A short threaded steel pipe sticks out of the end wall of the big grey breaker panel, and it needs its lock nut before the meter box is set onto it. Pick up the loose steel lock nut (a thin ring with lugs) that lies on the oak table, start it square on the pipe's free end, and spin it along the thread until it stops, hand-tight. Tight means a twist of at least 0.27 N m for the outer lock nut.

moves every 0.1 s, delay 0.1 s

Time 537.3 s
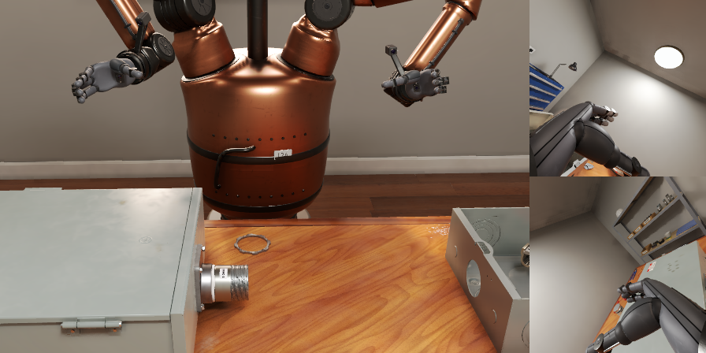C525 R436566487537495407408511463081t513490603i518589604m503590605r489590602e407505557 L568574516438485423423531556080t513510603i518411604m503411605r489410602e613531590

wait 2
Li501500500r500509501
Lm501500500r500536496
Li502500500m502500500r502554473
Lr502546457
Lr502523461
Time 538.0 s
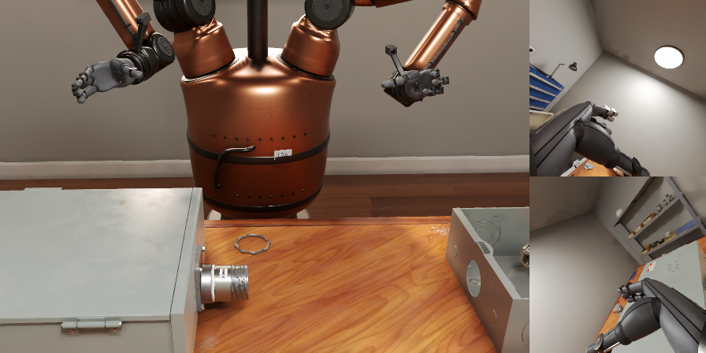C525 R436566487537495407408511463081t513490603i518589604m503590605r489590602e407505557 L568574516438485423423531556080t513510603i519411604m504411605r489444598e613531590

Lr501505479
Lr500501493
Lt500499500i500501500m500501500r500499495
L498501500501501499500t500495501i500506501m500505500
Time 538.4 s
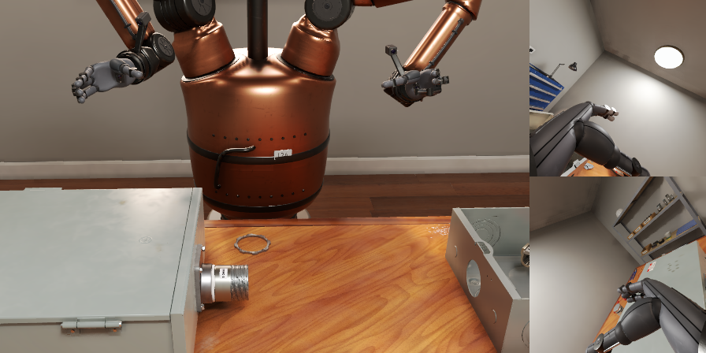C525 R436566487537495407408511463081t513490603i518589604m503590605r489590602e407505557 L568574516438485423423531556080t513511603i520411604m505411605r492467559e613531590

L494503499502501496500i500506501
L488506497503503493500t500495501m500505500
L482510496505505489500t500494501i500502500m500501500
L478513495506506486500t500489502i500505501m500503501r500500498
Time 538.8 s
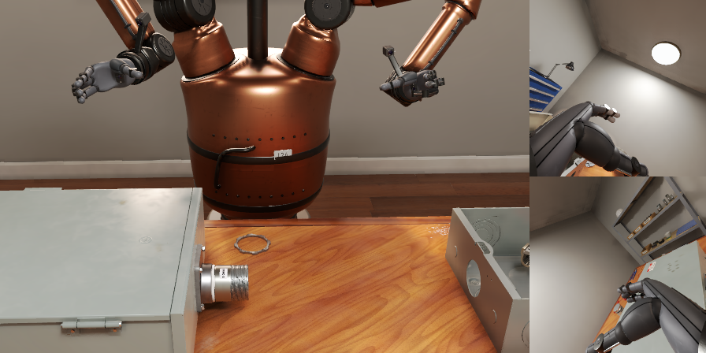C525 R436566487537495407408511463081t513490603i518589604m503590605r489590602e407505557 L565576516436491424426533559077t513506604i520417605m505415605r491466556e613530588

L476514494507506485500t500499500i501500500m500501500r501500500
L475514494508506484500i500499500
L474514494508506484500t500505499r500500501
L474514494508506484500
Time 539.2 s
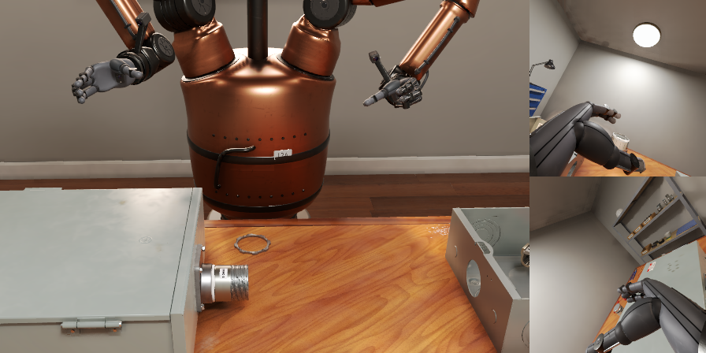C525 R436566487537495407408511463081t513490603i518589604m503590605r489590602e407505557 L555583513430513430440541568070t513501605i520419606m505417605r492466555e610528582

L474515494508506484500
L474515494507506484500
L474514494507507484500
L474514494508507484500
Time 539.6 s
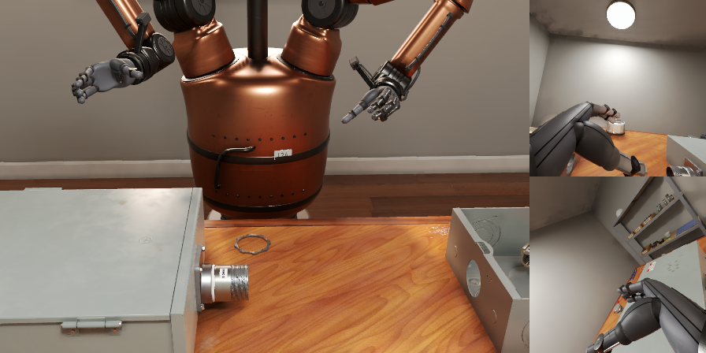C525 R436566487537495407408511463081t513490603i518589604m503590605r489590602e407505557 L544590511430538440457545578074t513504605i520418605m505417605r492466555e605524575

L474514494508506484500
L473514494508506485500
L473514494508506485500
L474515494507506484500
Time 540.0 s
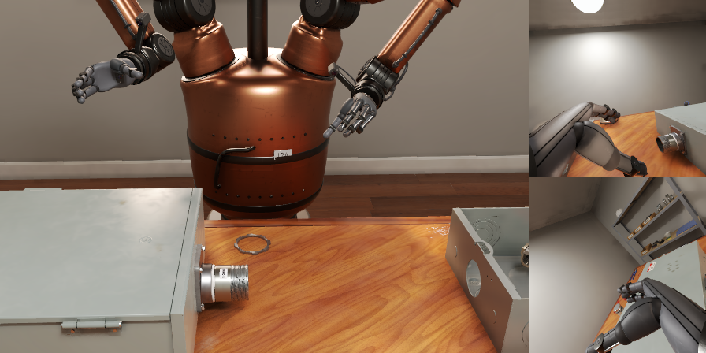C525 R436566487537495407408511463081t513490603i518589604m503590605r489590602e407505557 L532597508436560452476543587074t513504605i520418605m505417605r492466555e598520566

L473515494507506484500
L473514494508506484500
L473514494508506484500
L473515493507506484500
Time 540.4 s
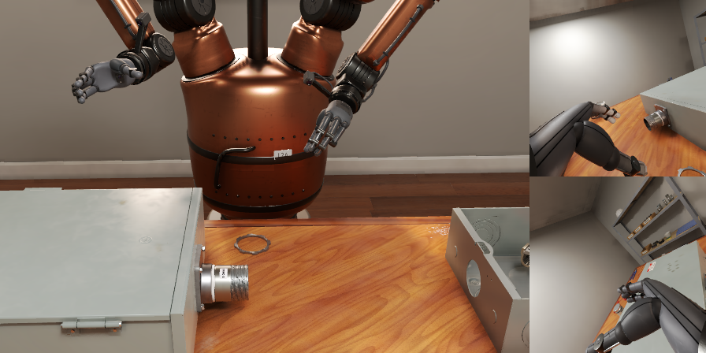C525 R436566487537495407408511463081t513490603i518589604m503590605r489590602e407505557 L521605506448578466493536593074t513504605i520418605m505417605r492466555e586516555

L472515493507506484500
L472515494508506484500
L472515494508506485500
L472515494508506485500
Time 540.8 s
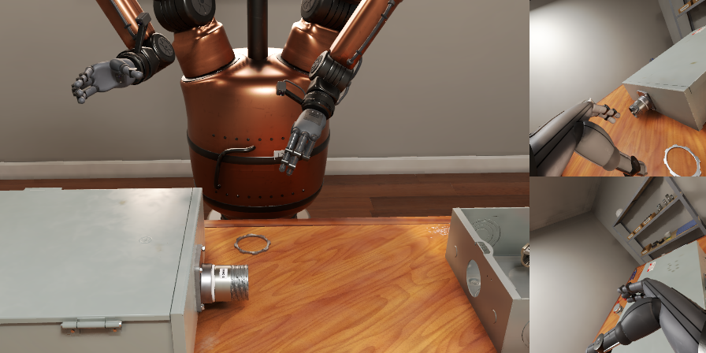C525 R436566487537495407408511463081t513490603i518589604m503590605r489590602e407505557 L510612503466592480510525596074t513504605i520418605m505417605r492466555e570513546

L472515494507506484500
L473515494507506484500
L474515494507506485500
L479511496506505488500
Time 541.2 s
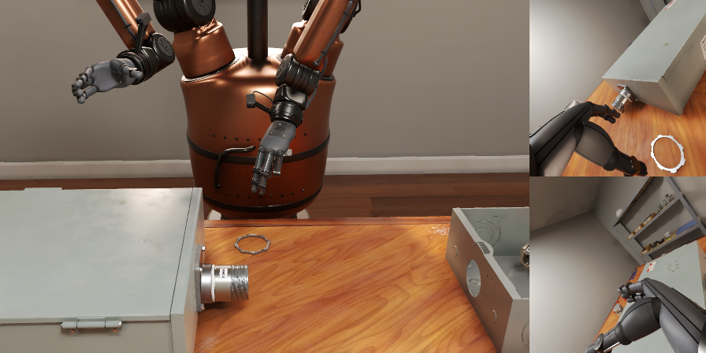C525 R436566487537495407408511463081t513490603i518589604m503590605r489590602e407505557 L499619500487599493523510597074t513504605i520418605m505417605r492466555e548510541

L486507498504503492500
L492504499502502495500
hold
hold
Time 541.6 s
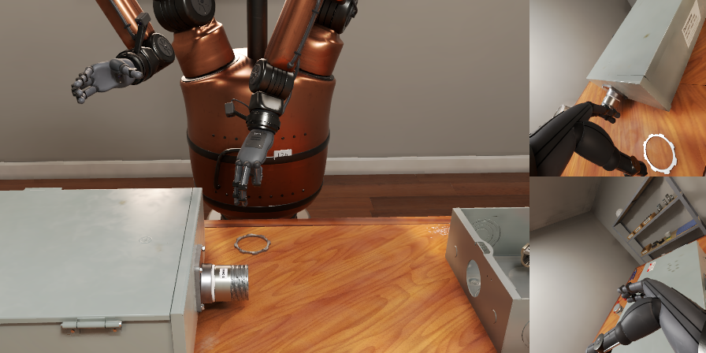C525 R436566487537495407408511463081t513490603i518589604m503590605r489590602e407505557 L492623499500600500529500596074t513504605i520418605m505417605r492466555e533510541

hold
R500502501 L501502500
R500509501e500509500 L500509500e502510499
R500517500e500518500 L500518500e501519499
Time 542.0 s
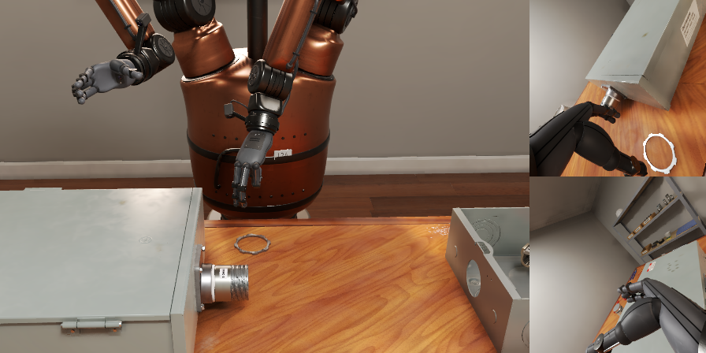C525 R436567487537495407408511463081t513490603i518589604m503590605r489590602e407506557 L492624499500600500529500596074t513504605i520418605m505417605r492466555e533510541

R500524500e499524498 L500524500e500524499
R500524500e499524497 L500524500e500524498
R500522500e500522498 L500522500e500522499
R500519500e500520500 L500519500e501520500
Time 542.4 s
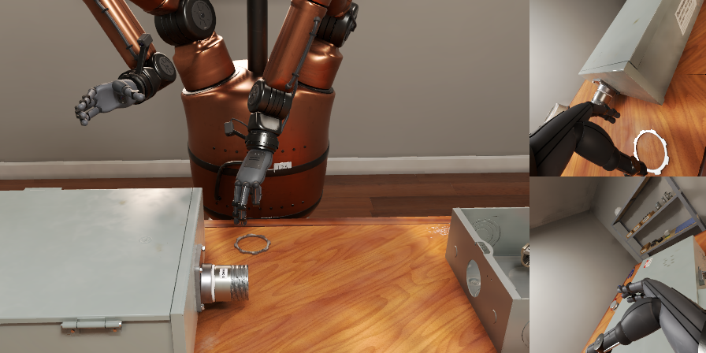C525 R436577487537495407408511463081t513490603i518589604m503590605r489590602e406515556 L492635499500600500529500596074t513504605i520418605m505417605r492466555e533520540

R500515501e501516503 L500514500e501516503
R500507501e502508505 L500507500e500509504
Le500502503
hold
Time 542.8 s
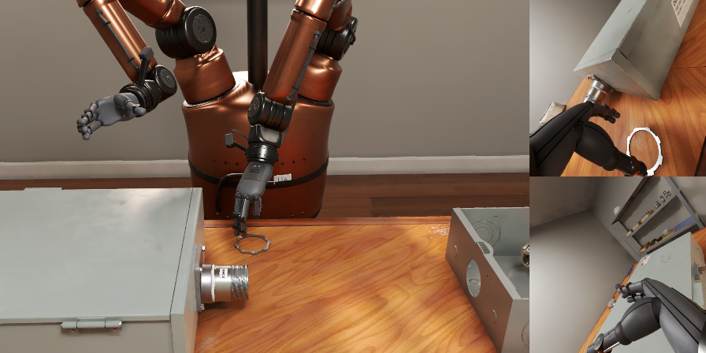C525 R436582487537495407408511463081t513490603i518589604m503590605r489590602e407522557 L492640499500600500529500596074t513504605i520418605m505417605r492466555e533526541

hold
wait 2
R500500500
hold
hold
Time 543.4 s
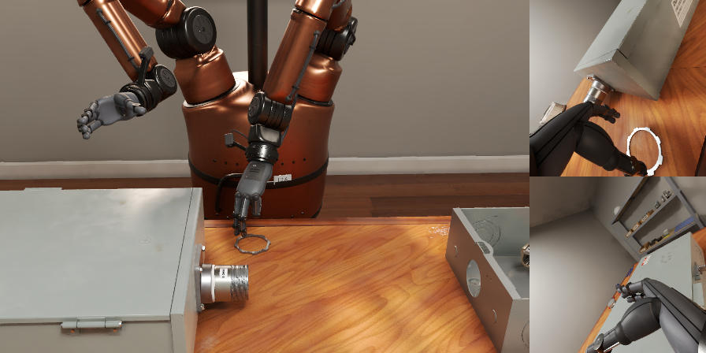C525 R436582487537495407408511463081t513490603i518589604m503590605r489590602e407521558 L492640499500600500529500596074t513504605i520418605m505417605r492466555e533526541

hold
L502506501
L503513502
L504519502
L503520502499500501500
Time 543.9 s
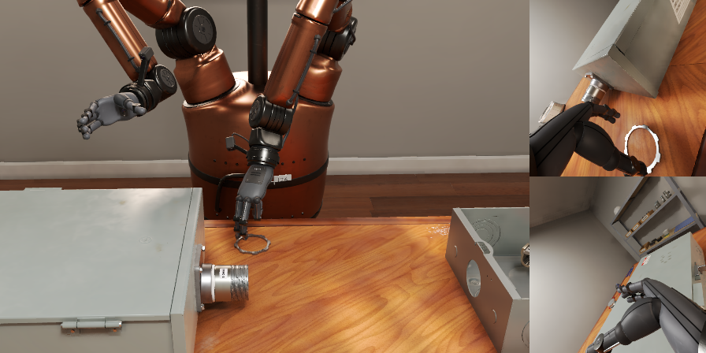C525 R436582487537495407408511463081t513490603i518589604m503590605r489590602e407521558 L493642499500600500529500596074t513504605i520418605m505417605r492466555e533528539

L502516501
L501511500
L501508500
L500508501
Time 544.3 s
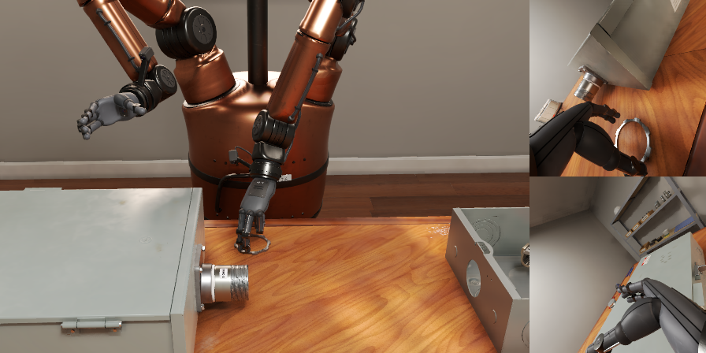C525 R436582487537495407408511463081t513490603i518589604m503590605r489590602e407521558 L494649500500600499529501596074t513504605i520418605m505417605r492466555e535535536

L500506500
L500504500
hold
hold
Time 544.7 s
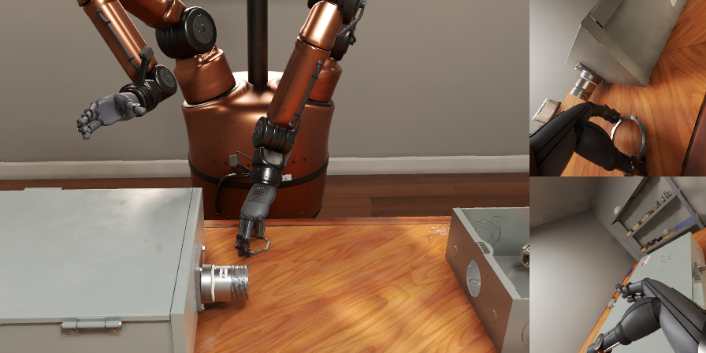C525 R436582487537495407408511463081t513490603i518589604m503590605r489590602e407521558 L494652500499600499529501596074t513504605i520418605m505417605r492466555e535537534

hold
L500500500t500488500i500511500m500512500
L500499499
Lt500489500i500511500m500512500
L500499500t500496500i500501500m500499500
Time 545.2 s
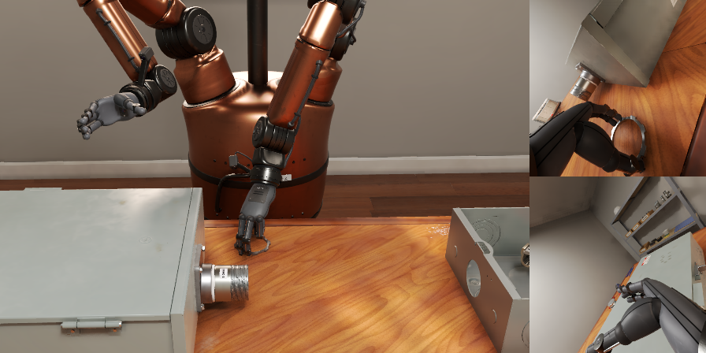C525 R436582487537495407408511463081t513490603i518589604m503590605r489590602e407521558 L494652499499600499529501596063t513500604i520423605m505425605r492466555e535537535

Lt500493501m500498500r500500499
Lt500490500i500504500m500504499r500500498
Li500505500m500505500
Lr500500498
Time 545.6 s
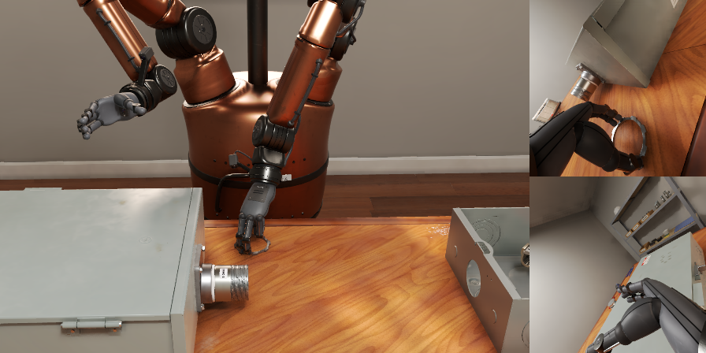C525 R436582487537495407408511463081t513490603i518589604m503590605r489590602e407521558 L494651499499600500529501596057t512495605i520425605m505426605r492466554e535537535

Lt501492500i500504500m500505500r500500498
Lt501491500i499504500
Lt501489500m500506500r500499498
Lt501488499i499505500
hold
Lt501486499i500506500m500507499r500500499
Lt501484499m500508499r500500499
L501500500t501483499i499507500
L500498500t501482499i499508500m500509499r500500499
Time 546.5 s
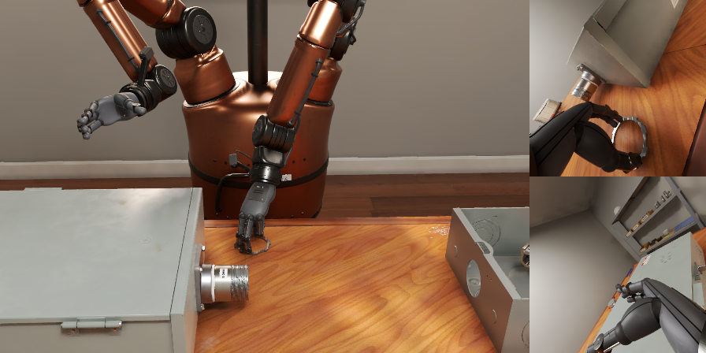C525 R436582487537495407408511463081t513490603i518589604m503590605r489590602e407521558 L494651499499600499529501596053t513494605i520428605m505428605r492465550e535537535

L500494500t501481498r500500499
L500491501t501480497i499509499m500510498r500499498
L500489501t501479497i499510499m500511498
L500488501t501477497m500512498
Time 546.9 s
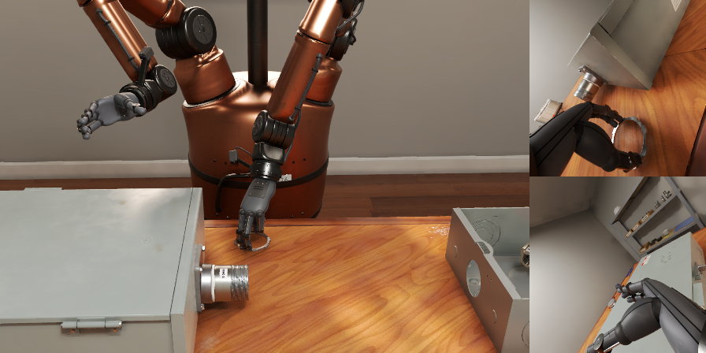C525 R436582487537495407408511463081t513490603i518589604m503590605r489590602e407521558 L494648499499600499529501596053t512493605i520428606m505427605r492465549e535535536

L500488500
L500489500t502475496i499512499m500513497r500500499
L500493500
hold
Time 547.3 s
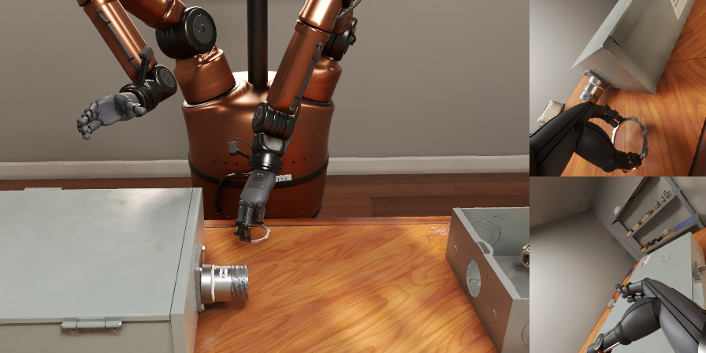C525 R436582487537495407408511463081t513490603i518589604m503590605r489590602e407521558 L494644499499600499529501596053t512494605i520428605m506428605r492464548e535530538

hold
L502499498501499501500
L505497496502498503500
L508495491503497507500
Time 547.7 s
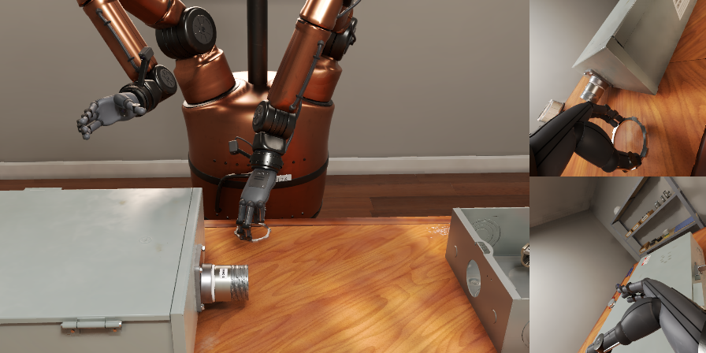C525 R436582487537495407408511463081t513490603i518589604m503590605r489590602e407521558 L494643499498600501528500596053t512493605i520428605m506428605r492464547e535530538

L511493487505495511500
L515492484506494514500
L516491483506493515500
L517491482507492516500
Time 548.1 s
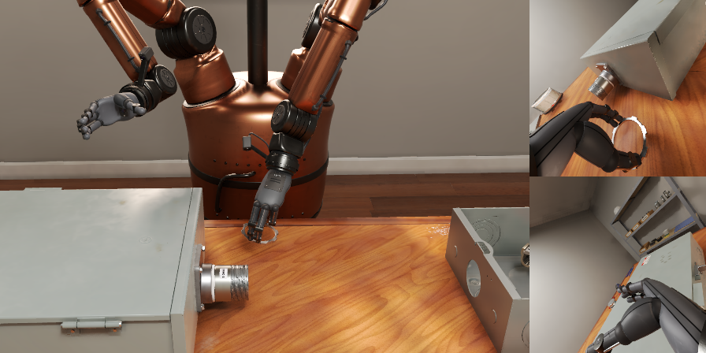C525 R436582487537495407408511463081t513490603i518589604m503590605r489590602e407521558 L499641493481598507521497598053t512493605i520428605m506428605r492464547e547531538

L517491481507492516500
L517492481507493516500
L516492482507493516500
L514495482507492516500
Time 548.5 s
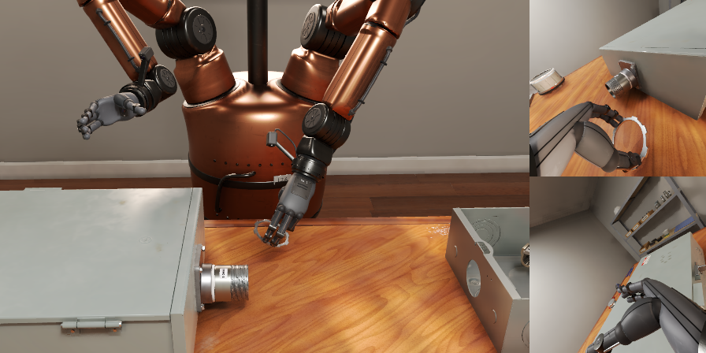C525 R436582487537495407408511463081t513490603i518589604m503590605r489590602e407521558 L505637486457590513511491599053t512493605i520428605m506428605r492464547e564536540

L511497482507492516500
L509500482507493516500
L508502481507492516500
L507503481507492516500
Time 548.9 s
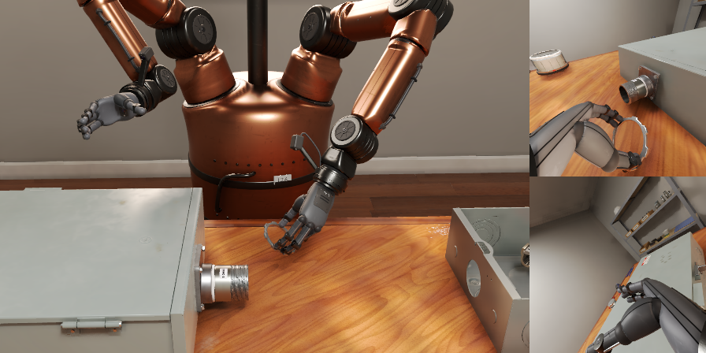C525 R436582487537495407408511463081t513490603i518589604m503590605r489590602e407521558 L509635478436575516503482598053t512493605i520428605m506428605r492464547e576546541

L506503481506492516500
L506504482506492516500
L506504482507493516500
L506503482507493516500
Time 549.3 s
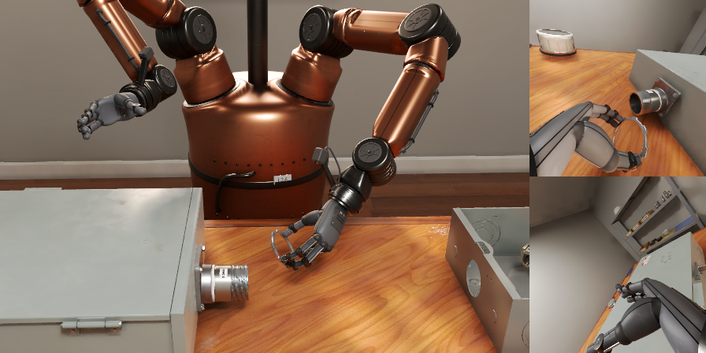C525 R436582487537495407408511463081t513490603i518589604m503590605r489590602e407521558 L512636470418556514497472596053t512493605i520428605m506428605r492464547e581559541

L505503482507492516500
L505504482507492516500
L505504482507492516500
L503504483506492515500
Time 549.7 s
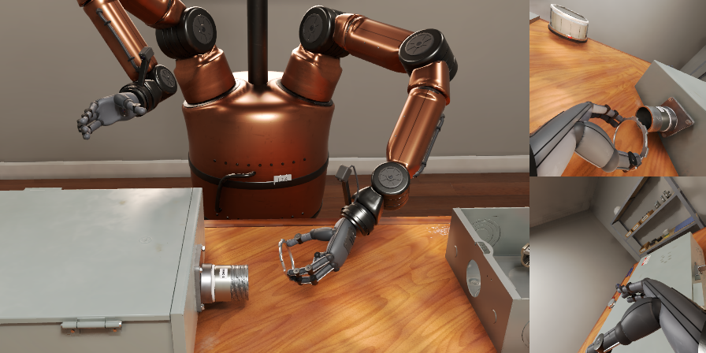C525 R436582487537495407408511463081t513490603i518589604m503590605r489590602e407521558 L514637461406533509495461592053t512493605i520428605m506428605r492464547e582570540

L500505484506493514500
L493506486506494513500
L487507488505494512500
L484508490504494510500
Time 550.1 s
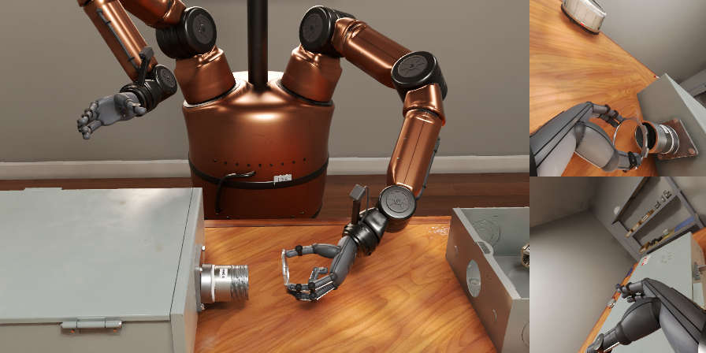C525 R436582487537495407408511463081t513490603i518589604m503590605r489590602e407521558 L512639454401512501495452588053t512493605i520428605m506428605r492464547e578581539

L483507493504496508500
L487505495503497506500
L492503497501498504500
L497501499
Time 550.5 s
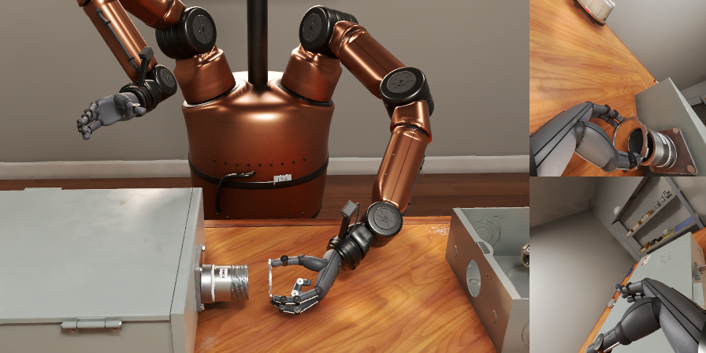C525 R436582487537495407408511463081t513490603i518589604m503590605r489590602e407521558 L506642451400501495496447585053t512493605i520428605m506427605r492464547e573589537

hold
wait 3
L497500500
L495500501
L492500501
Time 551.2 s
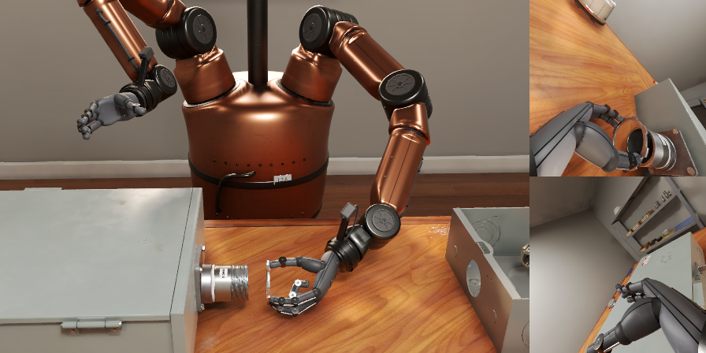C525 R436582487537495407408511463081t513490603i518589604m503590605r489590602e407521558 L505642451400500495496447585053t512493605i520428605m506427605r492464547e572590537

L490500501
L489500501501500500500
L489500501
L491500500
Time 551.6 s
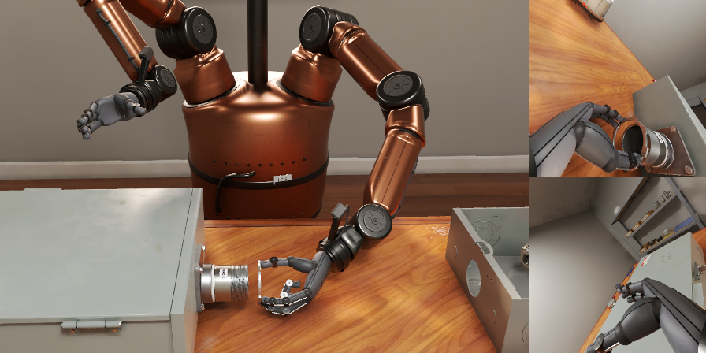C525 R436582487537495407408511463081t513490603i518589604m503590605r489590602e407521558 L501642451400500495496447585053t512493605i520428605m506427605r492464547e571591537

L493500500
L495499500
L496499500
L497500500t501485496i499508499m500507499
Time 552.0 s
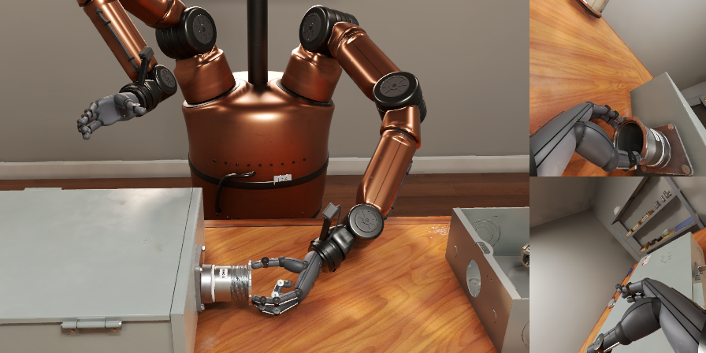C525 R436582487537495407408511463081t513490603i518589604m503590605r489590602e407521558 L498642451400500495496447584034t513482604i520435605m505436603r492464547e569591536

L498500500499500499500t499516503i501494501m500493503r500501506
L499499501495500499500m500492503
L500499500495500500500t499518503i501492501r500501505
Li501493500r500501504
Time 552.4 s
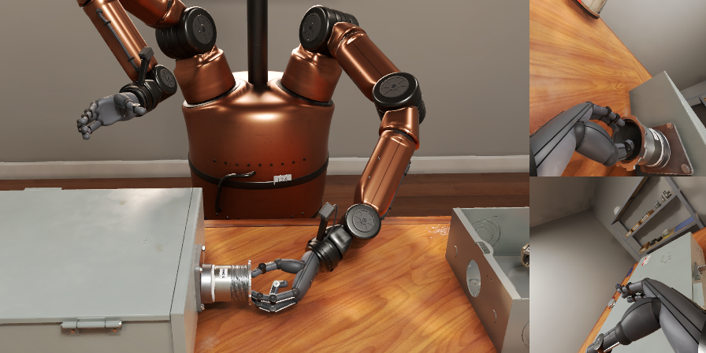C525 R436582487537495407408511463081t513490603i518589604m503590605r489590602e407521558 L497642451400501495495449586031t513481604i519438605m505437605r492465551e569592536

Li501493500m500495501
L500500500t500505500i501492500m500494501
Lm500493501
Lt500507500i501491500m500492500
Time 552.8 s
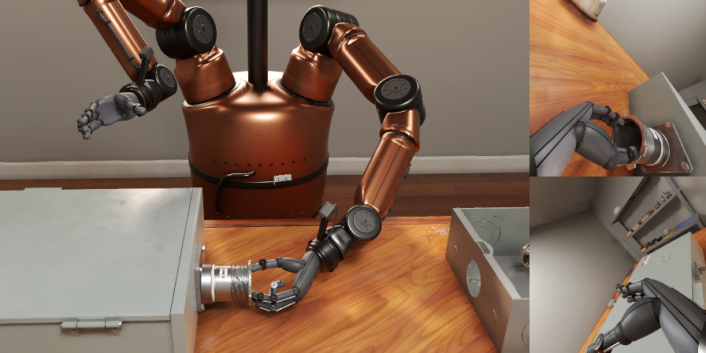C525 R436582487537495407408511463081t513490603i518589604m503590605r489590602e407521558 L497642451400501495496451587036t513485604i520436605m505436605r492466555e570593537

hold
Lt500508501i501491501m500491501
Lt500513500i501486500m500488500
L500500500t500526498i501471497m499475499
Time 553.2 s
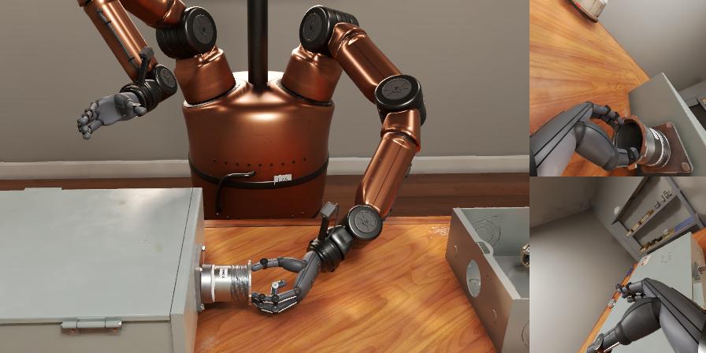C525 R436582487537495407408511463081t513490603i518589604m503590605r489590602e407521558 L498642451400501495495451587041t513487604i520435605m505432605r492466555e570593537

L502500500500501499500t500534494i500464493m499467497
L501498502498502497500t501532493i500483497m500484499
L502497501496501494500t500508498i499500501m500499501
L502496500494502490500t500495502i500508504m501507502
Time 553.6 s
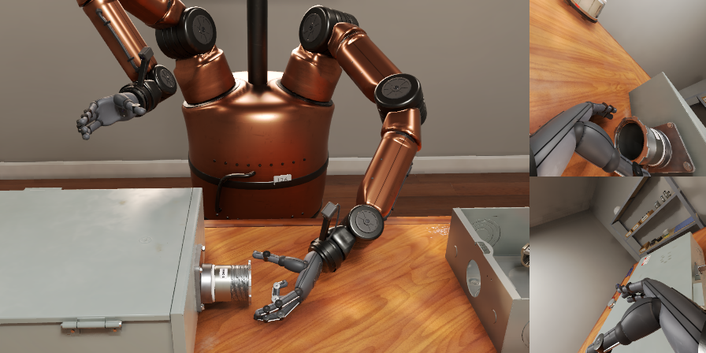C525 R436582487537495407408511463081t513490603i518589604m503590605r489590602e407521558 L498642451400503496495452588080t513517601i520403600m505403603r492466555e570592537

L502495500492504486500t500491504m500505501
L501495501491504485500
L501495502491504485500t500497501m500501500
L501495501491504485500
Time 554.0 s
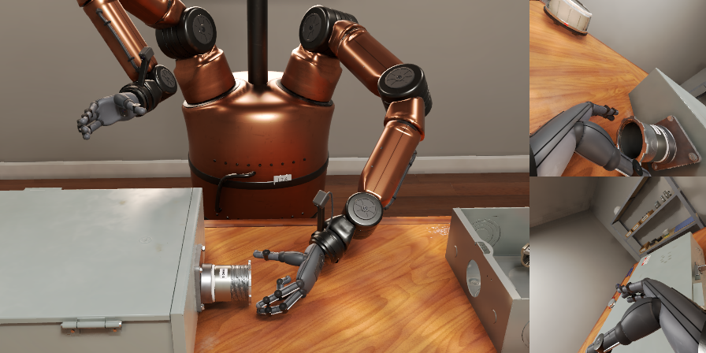C525 R436582487537495407408511463081t513490603i518589604m503590605r489590602e407521558 L499641451402521499491463592080t513512603i520410604m505410605r492466555e572586536

L500495501492504485500
L498495501492504485500
L496495501491504485500
L494495501491504485500
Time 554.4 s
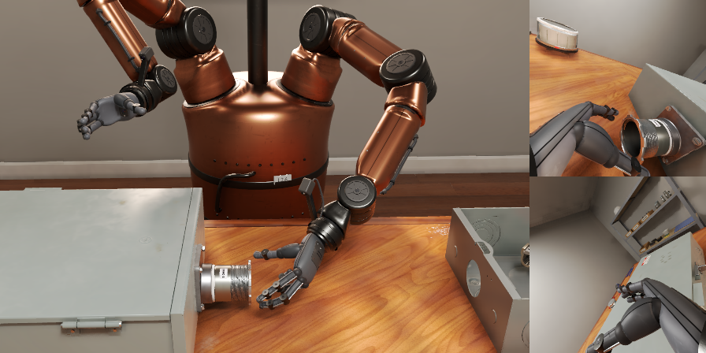C525 R436582487537495407408511463081t513490603i518589604m503590605r489590602e407521558 L499640452409543501490477597080t513511603i520411604m505410605r492466555e572578535

L493495502491504485500
L493495502491504486500
L494496501492504486500
L495497501494503489500
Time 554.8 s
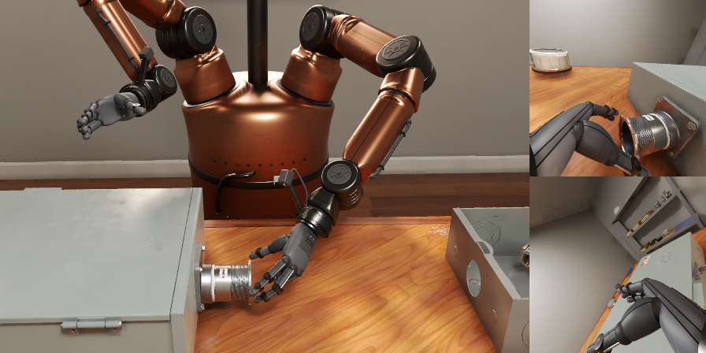C525 R436582487537495407408511463081t513490603i518589604m503590605r489590602e407521558 L497638452421562499493492599080t513511603i520411604m505410605r492466555e570571533

L495497502496502492500
L494498508498501496500
L493494515
L496487519
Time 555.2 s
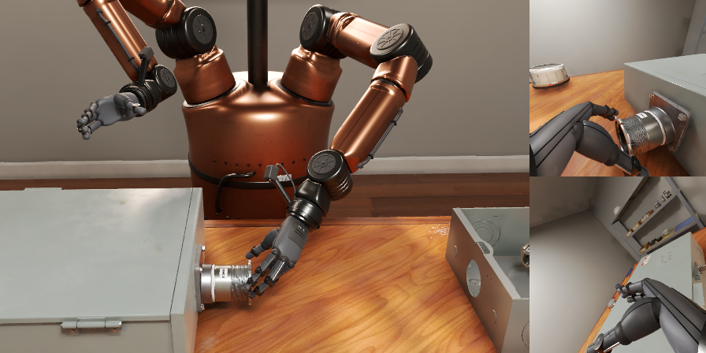C525 R436582487537495407408511463081t513490603i518589604m503590605r489590602e407521558 L495638454430571497495500600080t513511603i520411604m505410605r492466555e567566533

L498482523
L499487531m500507502
L499500536m499509502
L498517534m498512503
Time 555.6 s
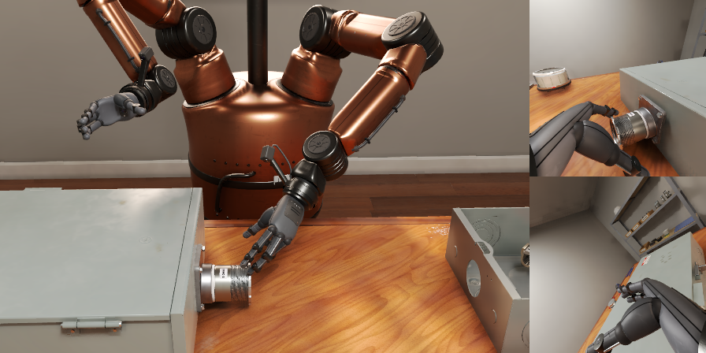C525 R436582487537495407408511463081t513490603i518589604m503590605r489590602e407521557 L494631463430571496495501600080t513511603i520411604m507402603r492466555e573561536

L499524525m496515504
L503503508m494514503
L509475488502500500500m496507501
L507473469m498499500
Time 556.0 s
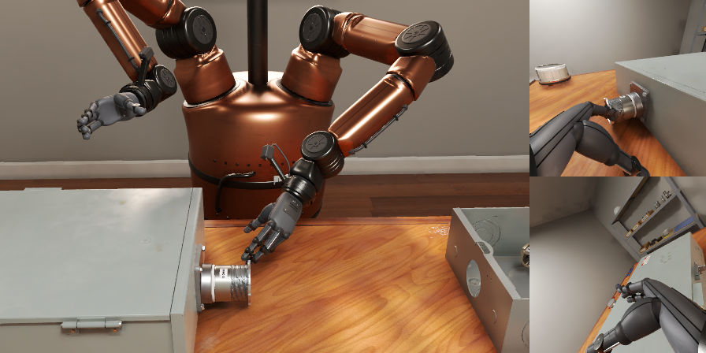C525 R436582487537495407408511463081t513490603i518589604m503590605r489590602e407521558 L494635472429571496495501600080t513511603i520411604m506415606r492466555e579564539

L503491455m500494499
L498517457
L496532470m501496499
L494523492
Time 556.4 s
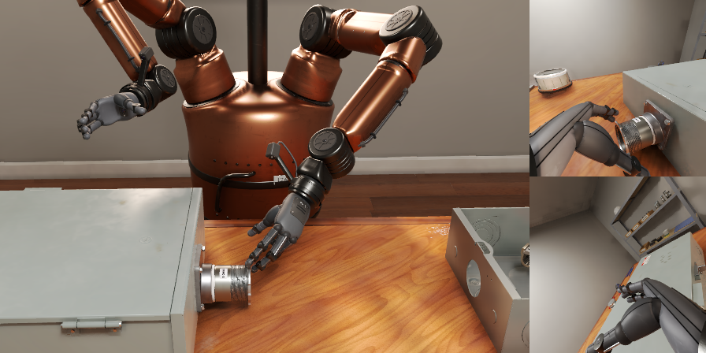C525 R436582487537495407408511463081t513490603i518589604m503590605r489590602e407521558 L496631456429571497495500600080t513510603i520411604m505412605r492466555e570560534

L493504510m500499500
L496488519
L499482524
L499488531m500507502
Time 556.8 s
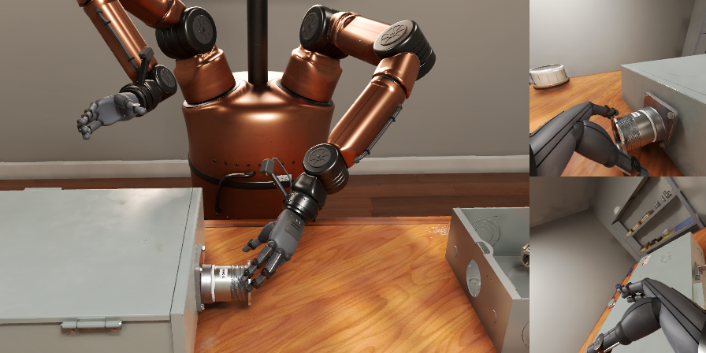C525 R436582487537495407408511463081t513490603i518589604m503590605r489590602e407521558 L494635457430571497495500600080t513511603i520411604m505405604r492466555e569564534

L499500536m499509502
L498517534m498512503e520518508
L499524526m496516504
L504503509m492514503
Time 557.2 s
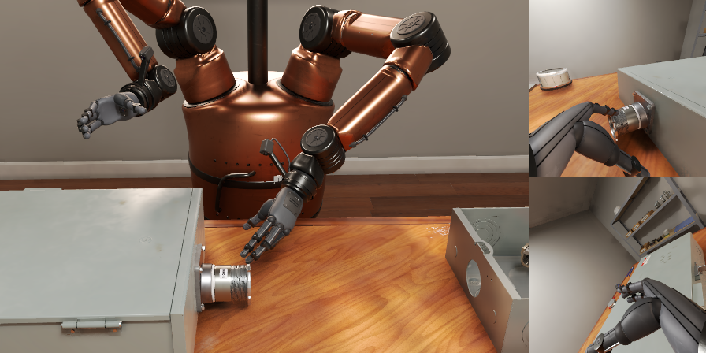C525 R436582487537495407408511463081t513490603i518589604m503590605r489590602e407521558 L493633470430571495495502600080t513511603i520411604m512404603r492466555e578563538

L510474488m494507501
L508473469m497500500
L503491455m500495499
L498517457m501494499
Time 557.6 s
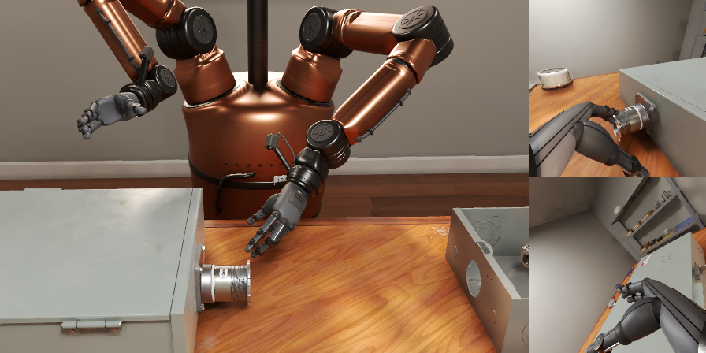C525 R436582487537495407408511463081t513490603i518589604m503590605r489590602e407521558 L496629466430571496495500600080t513511603i520411604m504417606r492466555e576558538

L496532471m502495499
L495523493
L494504510
L496488519
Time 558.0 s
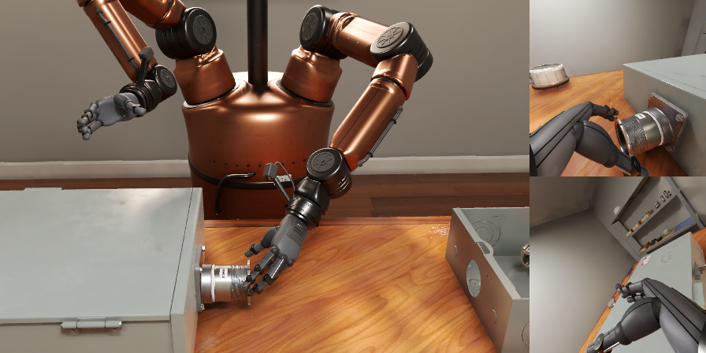C525 R436582486537495407408511463081t513490603i518589604m503590605r489590602e407521558 L494637454429571497496499600080t513510603i520411604m505411605r492466555e567566533

L498482523
L498488531m500507502
L498500537m499509502
L498517534m497512503
